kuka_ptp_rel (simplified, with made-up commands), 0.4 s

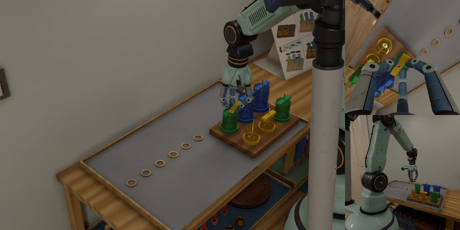R joints 11 3 122 3 46 -27, 354 -70 166, 1 0 -100, 97 25 1, 16, tips 0 -20 147, 12 8 146, -12 7 146. Torso joints 246. Base. Camera -315 882 948, 57 -58 -58, -72 -70 -1

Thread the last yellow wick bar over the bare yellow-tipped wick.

PTP_REL {A1 5.64, A2 -2.78, A3 7.52, A4 1.47, A5 -4.52, A6 4.97}
GRIP(1.4)
